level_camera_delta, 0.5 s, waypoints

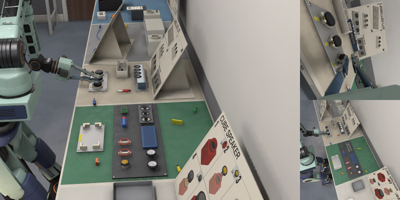R -281 844 1832, 94 34 6, 34 -94 1, 13. Base. Camera 894, -1 47 88, 100 2 0

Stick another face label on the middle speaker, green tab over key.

R641501535500500500500 B500500500
